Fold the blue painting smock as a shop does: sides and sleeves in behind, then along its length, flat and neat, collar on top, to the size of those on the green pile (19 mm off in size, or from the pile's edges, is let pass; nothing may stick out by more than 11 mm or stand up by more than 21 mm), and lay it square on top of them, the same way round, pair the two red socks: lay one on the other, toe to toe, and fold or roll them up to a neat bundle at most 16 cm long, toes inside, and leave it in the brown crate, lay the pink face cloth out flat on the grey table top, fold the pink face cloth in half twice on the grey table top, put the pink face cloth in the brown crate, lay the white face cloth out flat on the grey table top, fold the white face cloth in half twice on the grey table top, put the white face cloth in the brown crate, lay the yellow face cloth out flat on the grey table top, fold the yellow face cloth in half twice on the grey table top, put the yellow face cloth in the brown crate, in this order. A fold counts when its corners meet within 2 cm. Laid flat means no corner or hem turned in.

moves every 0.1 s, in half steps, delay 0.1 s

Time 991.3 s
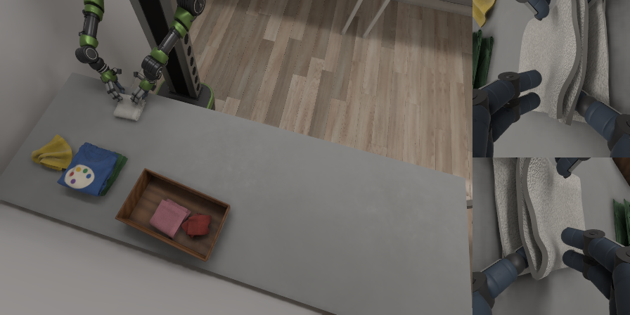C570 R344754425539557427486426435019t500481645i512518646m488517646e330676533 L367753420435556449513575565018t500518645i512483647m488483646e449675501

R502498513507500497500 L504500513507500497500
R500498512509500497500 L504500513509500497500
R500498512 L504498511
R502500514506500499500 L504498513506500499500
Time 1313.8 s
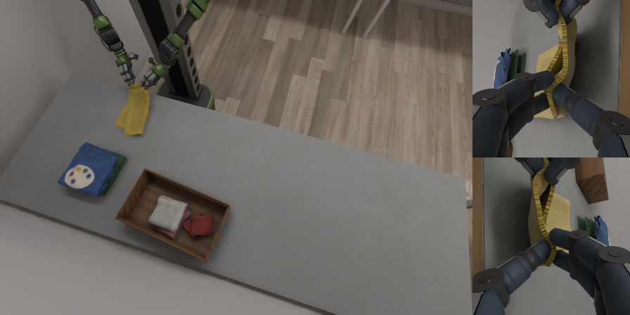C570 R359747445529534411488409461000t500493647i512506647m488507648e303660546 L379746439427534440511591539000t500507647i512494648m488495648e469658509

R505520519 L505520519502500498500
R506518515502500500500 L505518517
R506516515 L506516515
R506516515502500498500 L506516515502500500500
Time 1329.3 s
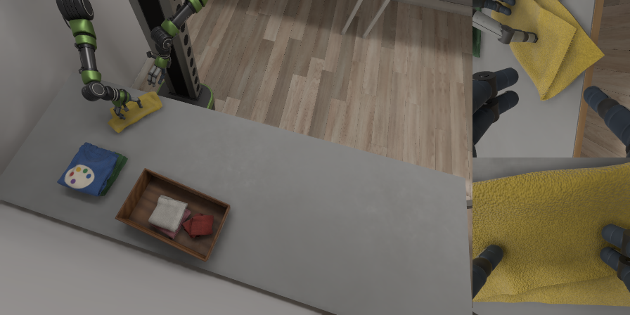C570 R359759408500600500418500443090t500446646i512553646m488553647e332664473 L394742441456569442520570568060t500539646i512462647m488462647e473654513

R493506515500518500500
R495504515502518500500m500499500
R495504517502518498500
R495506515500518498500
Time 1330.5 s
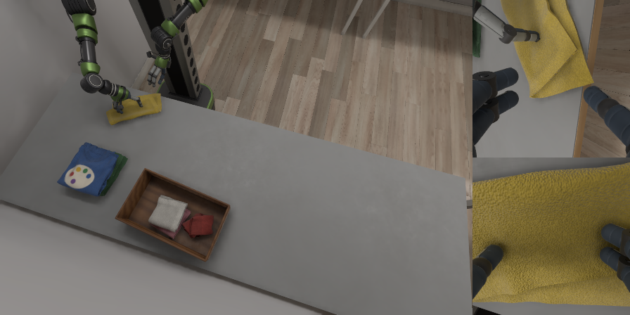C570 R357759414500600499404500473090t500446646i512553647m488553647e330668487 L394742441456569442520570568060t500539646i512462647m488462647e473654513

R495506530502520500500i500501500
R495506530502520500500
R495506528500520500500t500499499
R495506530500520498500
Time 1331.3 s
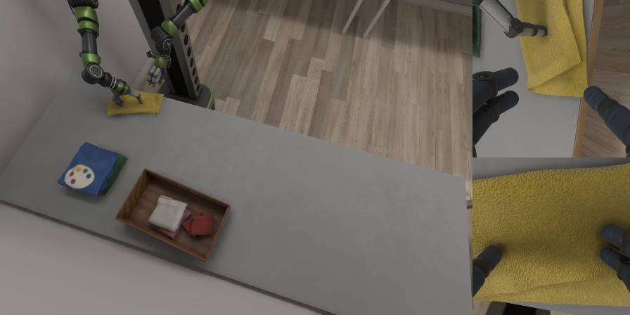C570 R356759422500600500400500496091t500445645i512553646m488553647e328671500 L394742441456568442520570568060t500539646i512462647m488462647e473654513

Rt500500501
R499504506
Ri500500501
hold
R498506510500506500500
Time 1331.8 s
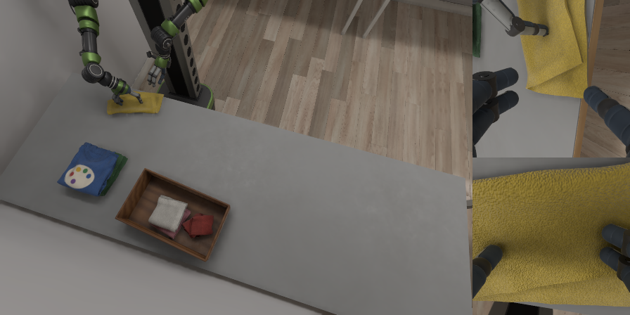C570 R356759422500600499400500497090t500445646i512553646m488553647e328671502 L394742441456569442520570568060t500539646i512462647m488462647e473654513

R497506516502512500500t500501500
R497506520502514498500m500501500
R496506522500516498500
R496506522500516498500
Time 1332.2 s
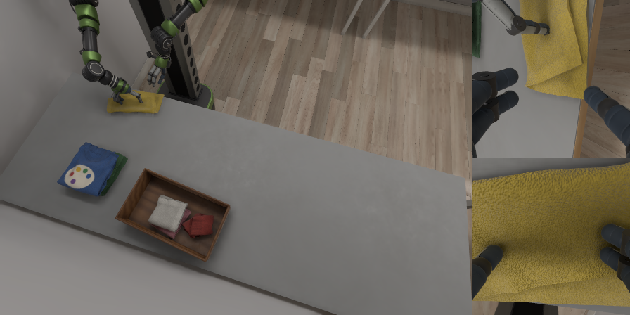C570 R355759424500600500400500503090t500446646i512553647m488553647e327671504 L394742441456568442520570568060t500539646i512462647m488462647e473654513

R496506522500514500500
R498506522502512500500
R498506524
R500506526500504498500m500499500
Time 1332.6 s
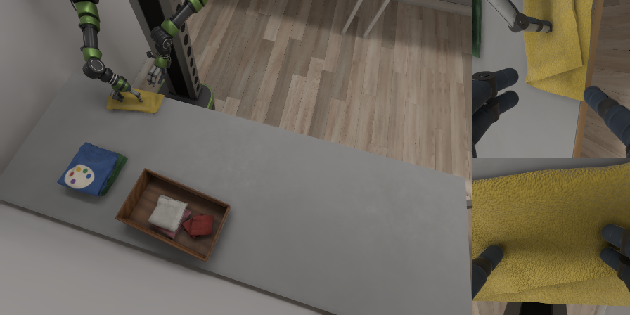C570 R355759427500600499401500511090t500446646i512553647m488553646e327671508 L394742441456568442520570568060t500539646i512462647m488462647e473654513

R500506526500504498500
R500506524
R500506524
R500506526500502498500
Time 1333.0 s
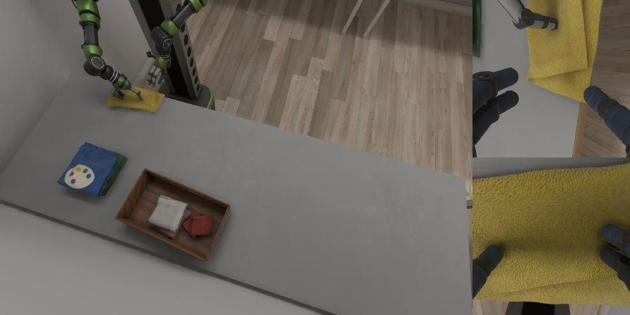C570 R355759430500600499401500513090t500446646i512553647m488553646e326671512 L394742441456568442520570568060t500539646i512462647m488462647e473654513

R500506524500504498500
R499506518
R500506512
Rt500499500m500500501
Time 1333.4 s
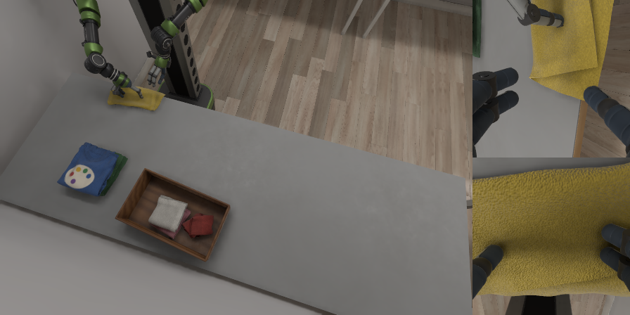C570 R355759433500600499401500515090t500446646i512553647m488553646e326671515 L394742441456568442520571568060t500539646i512462647m488462647e473654513

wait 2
R499500506
R499492506
R499488504
R498484502500500500500
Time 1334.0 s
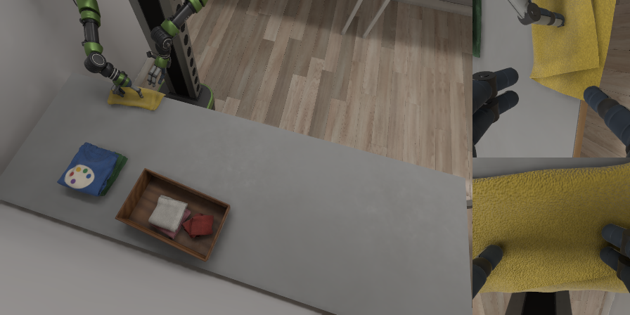C570 R355759434500600499401500515090t500446646i512553647m488553647e326671516 L394742441456569442520570568060t500539646i512462647m488462647e473654513

R498482500
R500482500
R500486500
hold
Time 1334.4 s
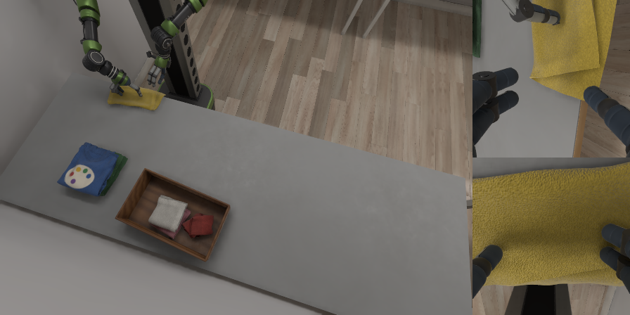C570 R355756434500600499401500515090t500445646i512553647m488553647e325671517 L394742441456568442520570568060t500539646i512462647m488462647e473654513

hold
hold
R497496504498492502500t500504500i500496500m500498500
R493490507495482503500t500512500i500488500m500490500
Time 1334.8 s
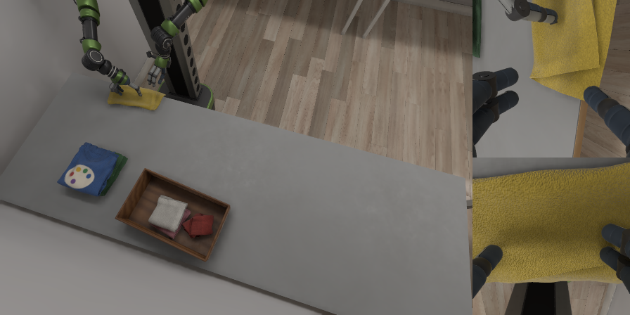C570 R355755434500600499401500515090t500445646i512553647m488553647e325671517 L394742441456569442520570568060t500539646i512462647m488462647e473654513

R490488508493476505500
R488488508491476505500t500511500i500488500m500490500
R488488508491476505500t500505500i500495500m500496500
R490486508491474505500t500504500i500496500m500496500
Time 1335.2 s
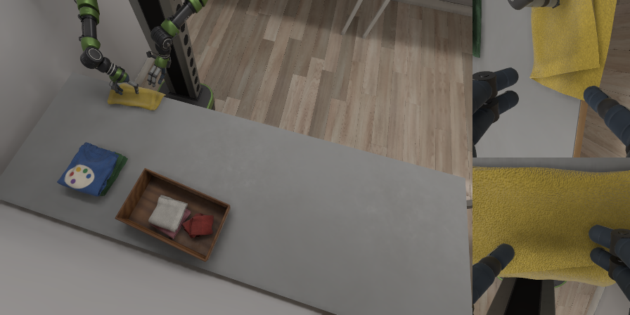C570 R353753435498600495400498501067t500458646i512541647m488543647e325671519 L394742441456569442520570568060t500539646i512462647m488462647e473654513

R490488508493474505500t500501500i500499500m500500499
R490488508493474505500t500505499i500496499m500497499
R488488508493476505500t500501500i500499500m500497500
R488488508491476505500t500504500i500497500m500497500
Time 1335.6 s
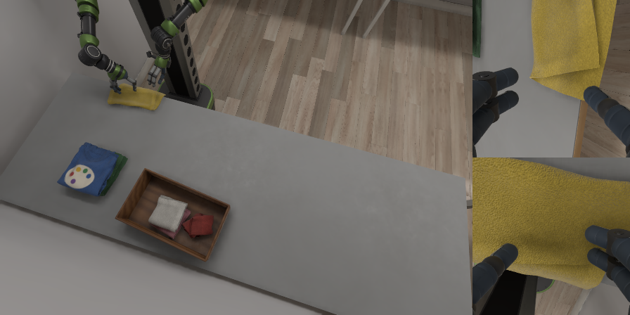C570 R351751436496599489401495485061t500461645i512538646m488541646e325670521 L394742441456568442520570568060t500539646i512462647m488462647e473654513

R488488508491476505500t500499500i500501500
R488488508493474505500
R488488510492474509500i500501500 L500502500
R490492512490474510500 L500504500
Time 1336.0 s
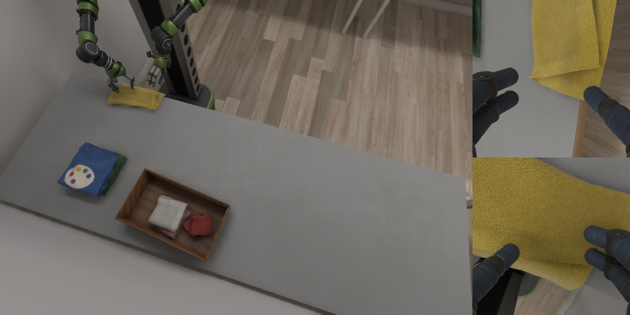C570 R349748437496599483405491470059t500461645i512538646m488538647e325670524 L394742441456568442520570568060t500539646i512462647m488462647e473654513

R489494516490474512500 L500506498502500498500
R489494518490474512500 L500508498
R487494518490474512500 L500508498
R487494516490474512500 L500508500502500500500
